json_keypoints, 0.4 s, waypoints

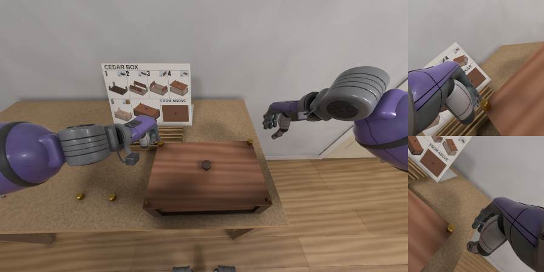R 470 -221 197, 0 0 -100, 98 19 0, 29, tips 15 25 124, 21 69 126, 4 68 125, -12 69 122. L 468 165 157, 28 -9 -96, -91 30 -29, 0, tips 21 -44 80, 17 -47 124, 6 -44 74, -10 -40 67. Base. Head 0 49. Camera 160 0 522, 66 0 -75, 0 -100 0
{"right": {"points": [469.5, -221.2, 316.5, 445.9, -226.1, 196.5, 493.7, -216.6, 196.6], "thumb": [14.9, 24.9, 124.0], "index": [20.7, 68.7, 125.7], "middle": [3.8, 68.4, 125.2], "ring": [-12.3, 68.9, 122.0]}, "left": {"points": [434.1, 176.2, 271.6, 458.7, 168.1, 154.0, 476.8, 162.2, 159.9], "thumb": [21.1, -43.9, 80.3], "index": [17.5, -46.8, 124.2], "middle": [6.1, -43.7, 74.5], "ring": [-10.2, -40.5, 66.5]}, "base": [0.0, 0.0, 0.000], "head": [0.000, 0.851]}

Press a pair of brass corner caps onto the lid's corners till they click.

{"right": {"thumb": [15.6, 25.1, 124.0], "index": [20.7, 68.6, 125.7], "ring": [-12.3, 69.1, 122.0]}, "left": {"points": [433.5, 176.3, 262.2, 458.0, 168.3, 144.6, 476.2, 162.3, 150.5], "thumb": [21.0, -44.0, 80.1], "index": [17.2, -48.5, 124.7], "middle": [6.2, -43.4, 74.5], "ring": [-10.3, -40.7, 66.7]}, "base": [0.1, 0.0, 0.000], "head": [0.002, 0.851]}
